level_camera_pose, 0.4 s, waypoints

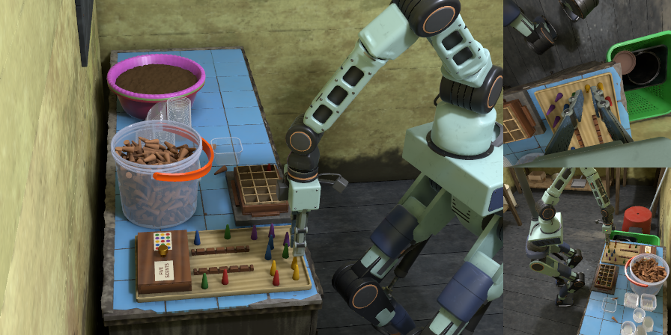R 130 1034 1292, 1 100 0, 14 0 -99, 20. Base. Camera 1109, 2 54 84, 100 -3 0
R533758573501600500514500401020 B500500500

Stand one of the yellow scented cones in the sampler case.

R532762573501600500514500401020
